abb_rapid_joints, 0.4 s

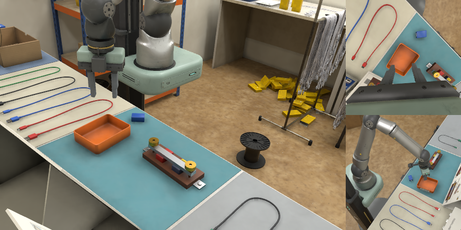R joints 17 23 -52 118 24 50 -38, 248 -374 940, 0 0 -100, 71 70 0, 46. Torso joints 476. Base. Camera 896 -789 1337, -58 62 -52, 71 71 5
MoveAbsJ [16.9,23.3,-52.4,117.5,24.0,50.3,-37.6], vmax, fine, tool0;
g_MoveTo 45.9;
Set_torso [475.9];
Set_base [0.0,0.0,0.0];

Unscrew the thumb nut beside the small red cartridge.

MoveAbsJ [5.3,30.5,-54.7,112.4,31.0,53.1,-4.4], vmax, fine, tool0;
Set_base [0.2,0.1,0.0];
